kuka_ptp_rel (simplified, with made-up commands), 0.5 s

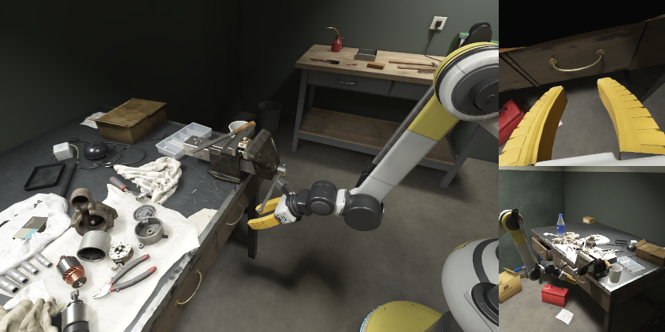R joints -60 59 166 -3 42 4, 381 598 741, 40 62 -67, 84 -54 0, 47. Torso joints 61. Camera -146 696 1390, 77 -11 -62, -15 -99 0

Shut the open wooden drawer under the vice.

PTP_REL {A1 -0.13, A2 -2.60, A3 -0.27, A4 0.30, A5 4.69, A6 -0.09}
GRIP(111.0)
